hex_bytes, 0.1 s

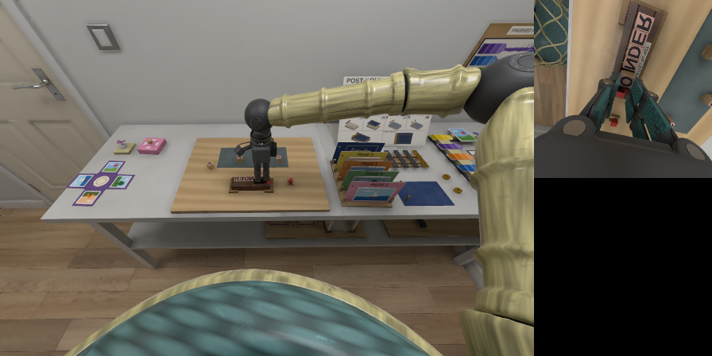R -18 516 487, 0 100 0, -1 0 100, 21. Camera 603, 0 74 67, 100 0 0

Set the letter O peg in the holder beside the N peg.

80F7FA81A800800800FFF
